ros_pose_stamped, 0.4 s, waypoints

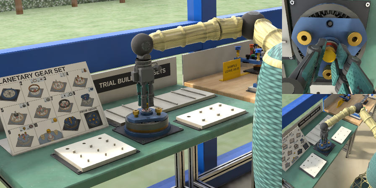R 731 -162 124, 0 -1 -100, -86 51 0, 21. Camera -223 1076 615, 59 -75 -28, -79 -61 -6
pose: {position: {x: 0.7310, y: -0.1618, z: 0.1241}, orientation: {x: 0.497, y: -0.868, z: 0.002, w: 0.002}}
gripper: {position: 0.0209}

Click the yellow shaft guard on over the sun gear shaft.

pose: {position: {x: 0.7300, y: -0.1618, z: 0.1257}, orientation: {x: 0.497, y: -0.868, z: 0.001, w: 0.002}}
gripper: {position: 0.0311}
